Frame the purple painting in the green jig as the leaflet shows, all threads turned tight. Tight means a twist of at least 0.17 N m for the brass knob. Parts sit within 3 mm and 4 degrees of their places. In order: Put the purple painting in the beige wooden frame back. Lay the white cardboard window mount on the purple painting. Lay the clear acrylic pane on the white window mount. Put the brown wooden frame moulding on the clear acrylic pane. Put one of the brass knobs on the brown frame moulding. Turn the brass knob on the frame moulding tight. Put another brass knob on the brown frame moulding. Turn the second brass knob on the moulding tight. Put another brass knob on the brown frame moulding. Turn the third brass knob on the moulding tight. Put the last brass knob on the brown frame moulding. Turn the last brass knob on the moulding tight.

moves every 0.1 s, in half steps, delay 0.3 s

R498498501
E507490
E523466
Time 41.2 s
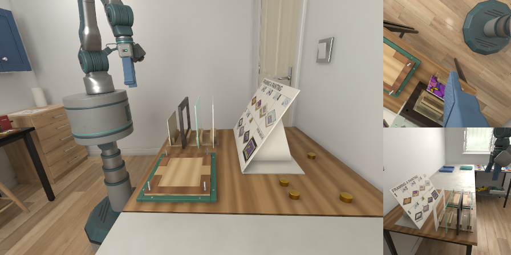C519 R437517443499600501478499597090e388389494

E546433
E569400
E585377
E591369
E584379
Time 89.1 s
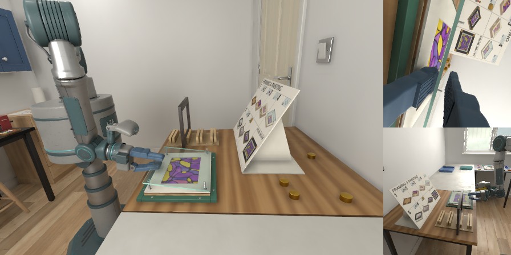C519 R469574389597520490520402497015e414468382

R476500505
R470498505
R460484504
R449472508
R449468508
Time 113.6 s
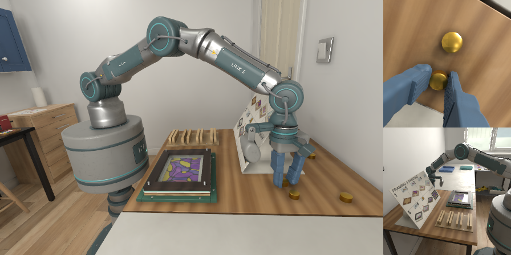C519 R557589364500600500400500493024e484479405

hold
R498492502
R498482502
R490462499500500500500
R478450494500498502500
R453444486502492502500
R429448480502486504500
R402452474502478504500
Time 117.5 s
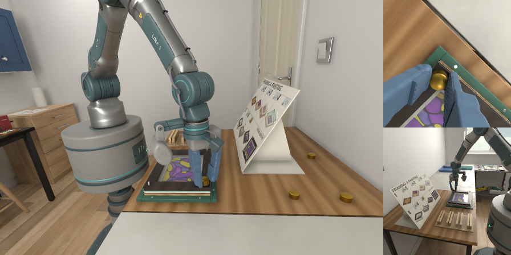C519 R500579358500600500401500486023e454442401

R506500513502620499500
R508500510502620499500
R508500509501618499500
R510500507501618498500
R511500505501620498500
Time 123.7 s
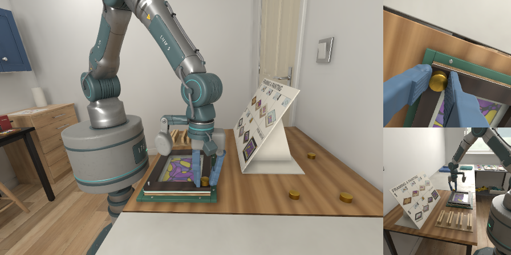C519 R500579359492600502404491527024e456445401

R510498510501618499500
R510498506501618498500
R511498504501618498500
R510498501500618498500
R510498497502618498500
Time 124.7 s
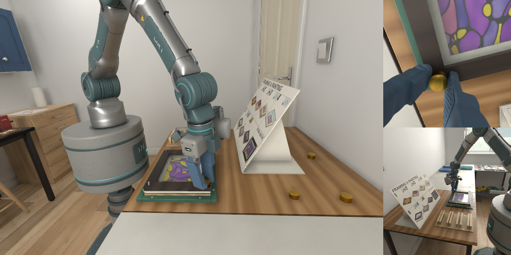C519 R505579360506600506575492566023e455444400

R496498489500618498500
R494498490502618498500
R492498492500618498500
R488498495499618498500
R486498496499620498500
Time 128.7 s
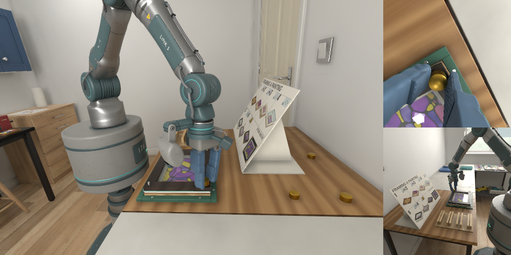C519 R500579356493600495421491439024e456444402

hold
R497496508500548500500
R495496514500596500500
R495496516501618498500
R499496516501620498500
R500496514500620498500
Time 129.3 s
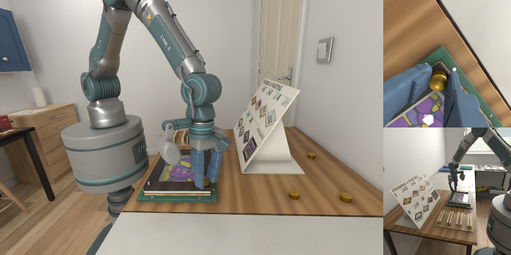C519 R500579357491600497405491469024e457444401

R504496514500620498500
R506496513502620499500
R509496511502620499500
R508496509501618499500
R510496507501618498500
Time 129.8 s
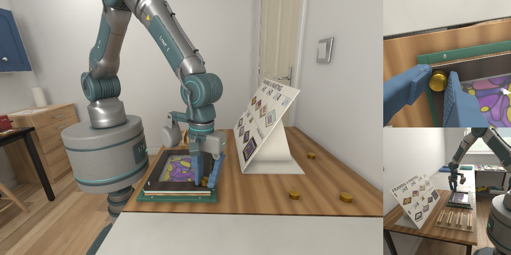C519 R500580361493600506428491569024e456445400

R510496502501620498500
R510496500500620498500
R510496497500620498500
R509496495499620498500
R508496493502620499500
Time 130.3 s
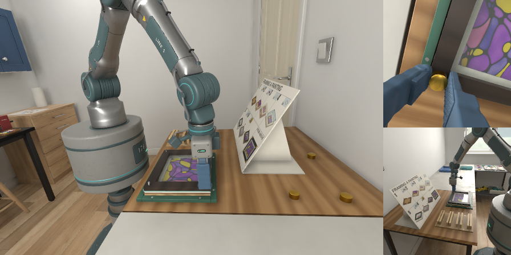C519 R504580361502600508528491596024e455444400

R503496492502620499500
R502496491501620498500
R500496489499618497500
R496496489500618498500
R494496490500620498500
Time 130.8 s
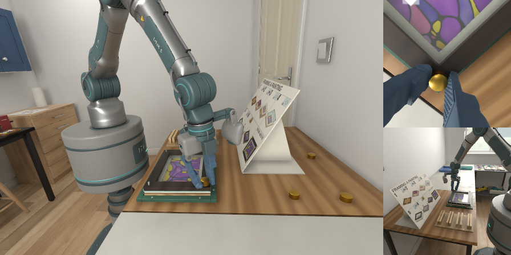C519 R506580359508600502598492519024e454443400

R492496492500620498500
R490496494500620500500
R489496496500620500500
R486496499500620500500
R486496502500620500500
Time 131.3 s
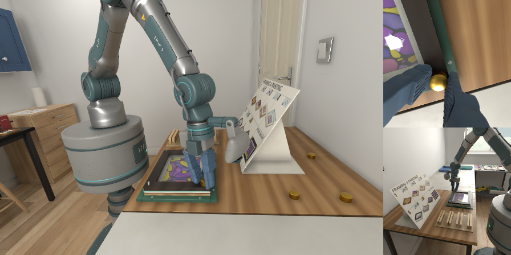C519 R505580356505600494563492423023e455443401

R487496503500604500514
R496494498498522500500
R507492493498434500500
R514494496500388500500
R516496503500380500500
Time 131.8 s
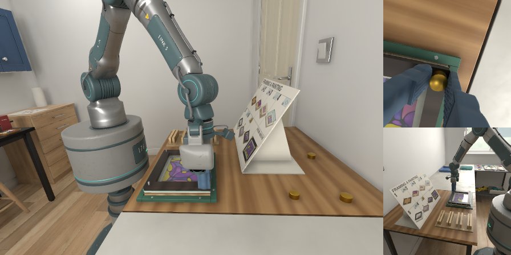C519 R502580355499600491487491401028e456443402

R516498511500380500500
R512496515497380501500
R509498518499380502500
R505498519500380500500
R500498520500380500500
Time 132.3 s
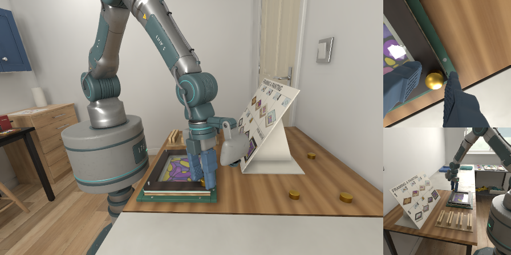C519 R506579356506600495579492439038e455443401

R498496521500380500500
R494496520500380500500
R490498518500380500500
R486498516500380500500
R485498513500380503500
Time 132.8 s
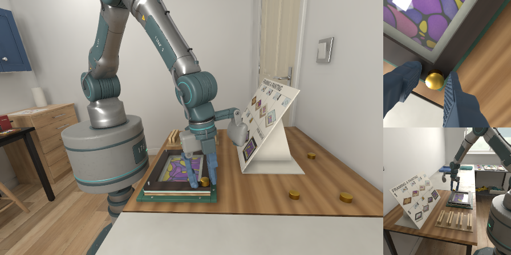C519 R507579360508600503591492542038e455443401

R482498510500380503500
R480496506500380500500
R480496501500380500500
R480496497498380502500
R483498495498380502500
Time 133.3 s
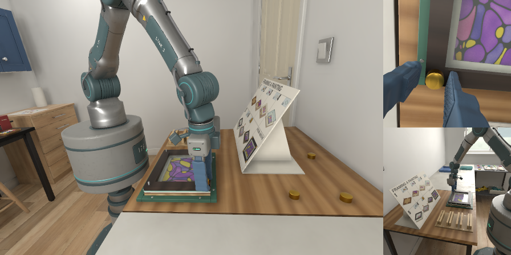C519 R503579363501600509505491600038e455444401

R484498491499382502500
R486498488499382502500
R489498485499380501500
R494498485498380501500
R497498484498380501500
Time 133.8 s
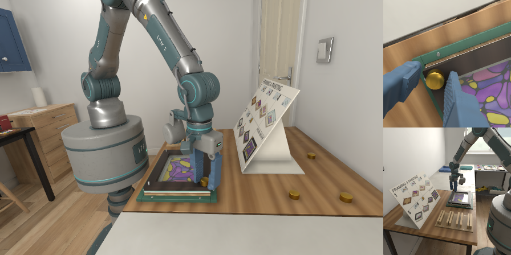C519 R499579361493600505414492551038e456444401

R503498486498380502500
R507498489498390502491
R508498495498430499500
R504496500500472500462
R502496504500496500500
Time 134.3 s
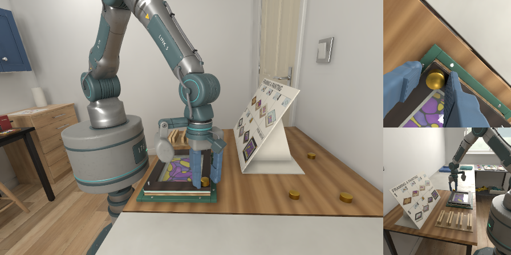C519 R499579357492600496414491449038e456444401

hold
hold
hold
hold
R498494506498548499500
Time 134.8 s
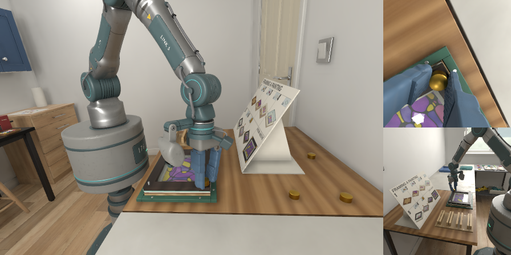C519 R500580356493600495421491439024e456444402

R496494512500598497500
R496494514501620498500
R497494514503620499500
R501494514502618500500
R503494512500620500500
R506494511500620500500
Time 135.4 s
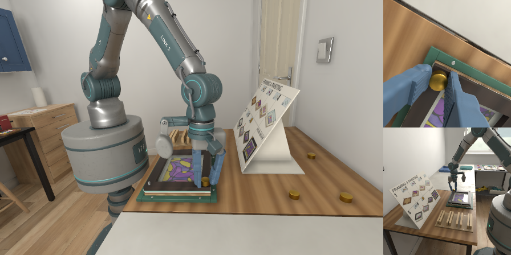C519 R500580359491600501401491511024e457445401

R508494509501620497500
R510494507500620497500
R511494505501620498500
R512494502501618498500
R512494502500618498500
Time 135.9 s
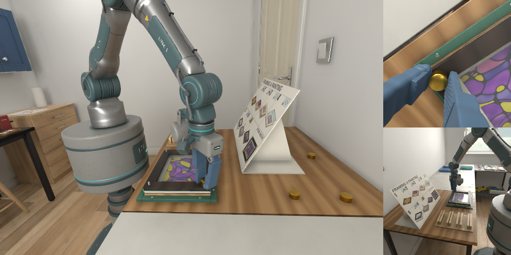C519 R502580361497600508464492593024e456445400

R510494497500620498500
R509494495501620498500
R508494493501620497500
R506494492502620499500
R502494491500620500500
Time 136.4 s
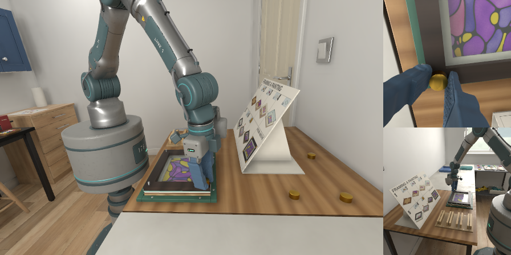C519 R505580361505600507566491575024e455444400

R500494489500620500500
R498494489498620498500
R494494490500620498500
R492494492500620498500
R490496494500620500500
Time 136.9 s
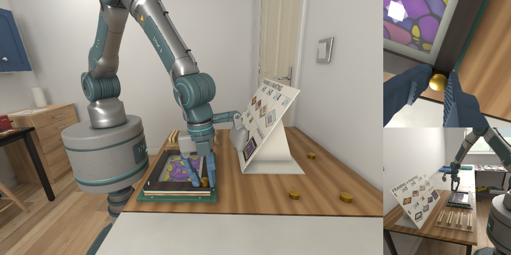C519 R506580357508600498597492477024e454443401

R489494496500620500500
R487496497500620500500
R487496500500620500500
R487494501500604500514
R496494498500524500500
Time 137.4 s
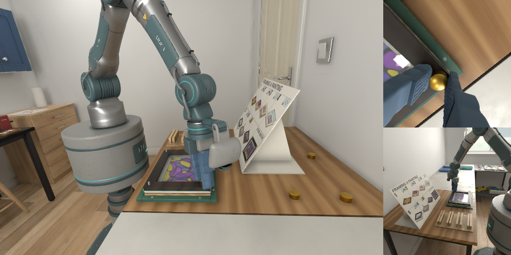C519 R504580355502600492524491403024e455443402

R507492493500438500500
R512496496500394502500
R514498505500386502500
R514498510498384500500
R512496512498384499500
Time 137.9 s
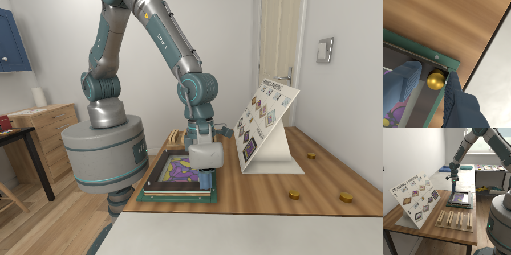C519 R504579354502600492524492403038e455443402

R508496516500384500500
R505498519500384500500
R503498519500384500500
R499498519500384500500
R495496520500384500500
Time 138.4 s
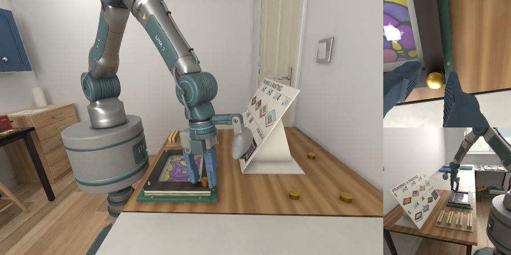C519 R507579357508600497596492472038e455443401

R491496519500386500496
R489496517500386500500
R486498515502384501500
R483498512503384500500
R481498508503384501500
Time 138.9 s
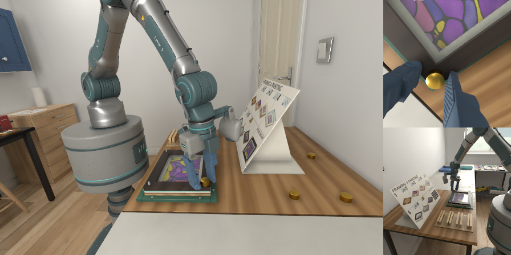C519 R506579362507600506572491569034e455443401

R480498504503386501500
R480498501502386502500
R482498497502384502500
R483498494500384502500
R487498489501386503500
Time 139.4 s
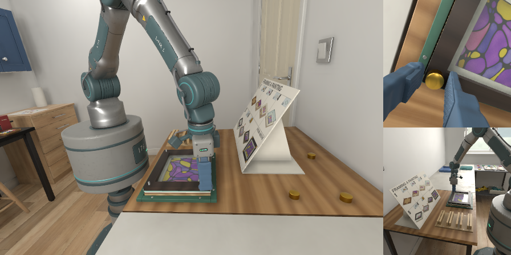C519 R502579363497599511477489597034e455445400

R493498487500394503495
R497498490500432503500
R501498497498474501466
hold
R501496502
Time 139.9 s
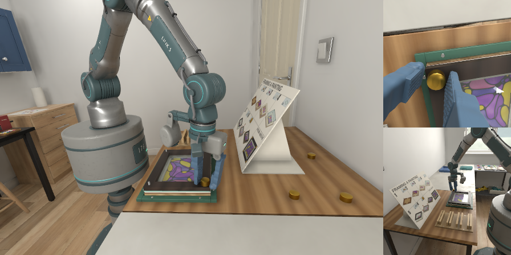C519 R499579360488599506409487540029e457446400

hold
hold
hold
R504496505499544498500
R506494508501590497500
R508494510501612497500
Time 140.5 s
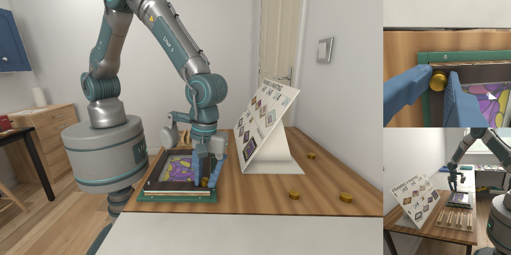C519 R499580360487599505409486538023e458446400

R508494506500612497500
R511494506500612497500
R512494504501612498500
R512494501501612498500
R512494497500612498500
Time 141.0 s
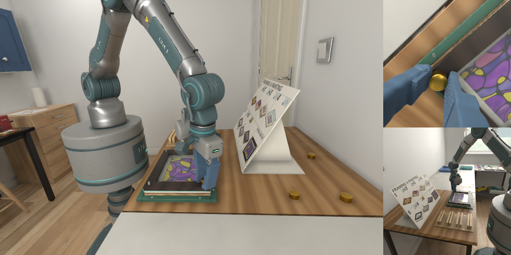C519 R502580362496599513475487596023e456446398

R511494494500612498500
R510494492499612498500
R507494493501612497500
R506494492501612499500
R502494490501612498500
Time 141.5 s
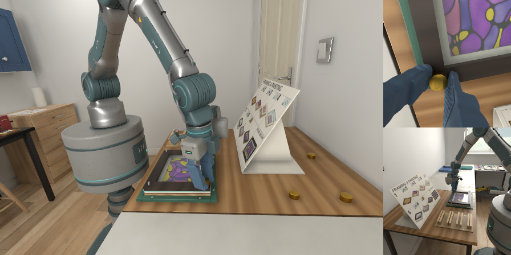C519 R505580361509599509569487572023e454444399

R500494489500610500500
R498494491500600500500
R498494494500586498500
R495494495500568498500
R495494497500554500500
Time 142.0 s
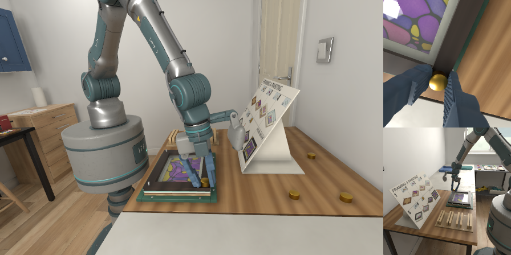C519 R506580357512599498598487482023e453442401

R497494499500540500500
R498494501500530500500
R498494501500518500500
hold
R497494502500504500500
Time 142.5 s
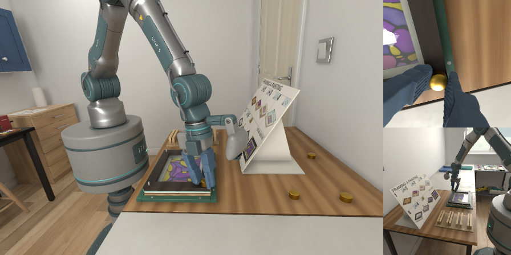C519 R506580356510599493580487442023e454442402

R497494502500504500500
R497494502500506500500
hold
hold
R498494501500502500510
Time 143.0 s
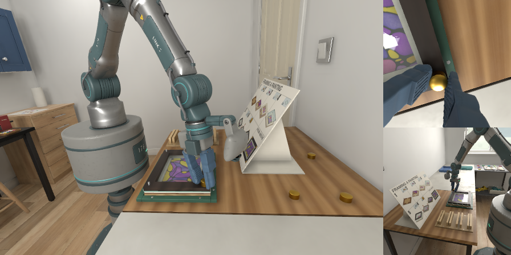C519 R505580356510599492577487438023e454442402

R498494501500502500509
hold
hold
hold
R498492501
